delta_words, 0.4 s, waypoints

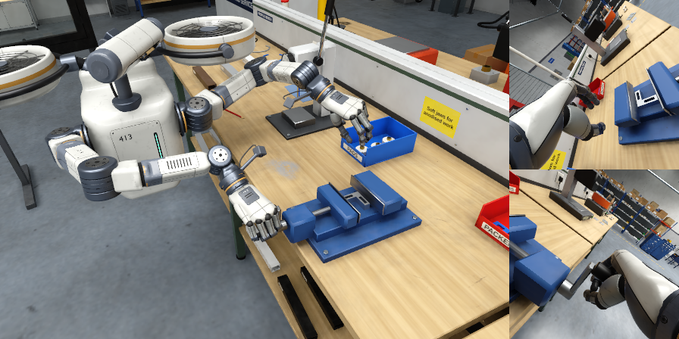R 7 622 582, 28 94 -18, 53 -31 -79, 0, tips 16 26 125, 19 32 100, 5 31 88, -10 36 102, -21 39 95. L 241 513 819, 40 91 -12, -57 36 74, 35, tips 15 -22 125, 24 -72 125, 7 -72 125, -10 -40 66, -22 -39 60. Camera 1605, -4 59 81, 100 6 0

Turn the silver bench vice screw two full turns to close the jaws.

R right 23 down 51 near 53 tipaway 0t498507500i500498491m500503492r500500500l501500499 L right 0 open 1t500500500m500500500r500500500l500500500
